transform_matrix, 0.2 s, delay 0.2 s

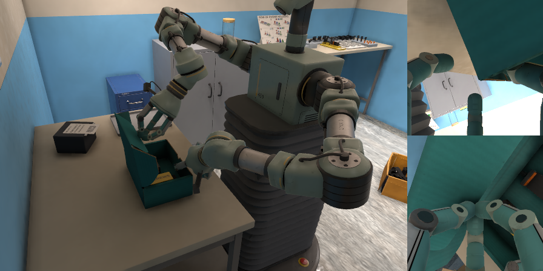R 566 29 182, 65 2 -76, -76 -2 -65, 0, tips 0 -7 146, 6 4 146, -6 4 146. L 432 69 64, 1 -74 -67, 100 1 0, 51, tips 0 33 147, 29 -17 147, -29 -17 147. Base. Camera 726 756 602, -38 -78 -50, -91 42 3
right matrix: 0.024 -0.760 0.650 0.566 -1.000 -0.018 0.017 0.029 -0.001 -0.650 -0.760 0.182; gripper: 0.000; thumb: 0.000 -0.007 0.146; index: 0.006 0.004 0.146; middle: -0.006 0.004 0.146
left matrix: -0.006 1.000 0.009 0.432 0.671 0.011 -0.742 0.069 -0.742 0.001 -0.671 0.064; gripper: 0.051; thumb: 0.000 0.033 0.147; index: 0.029 -0.017 0.147; middle: -0.029 -0.017 0.147
base: 0.000 0.000 0.000

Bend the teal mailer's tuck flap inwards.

right matrix: 0.023 -0.764 0.645 0.567 -1.000 -0.016 0.016 0.029 -0.002 -0.645 -0.764 0.181; gripper: 0.002; thumb: 0.000 0.007 0.139; index: -0.013 -0.007 0.134; middle: 0.012 -0.007 0.134
left matrix: -0.007 1.000 0.008 0.432 0.671 0.010 -0.742 0.069 -0.742 0.000 -0.671 0.064; gripper: 0.050; thumb: 0.000 0.031 0.146
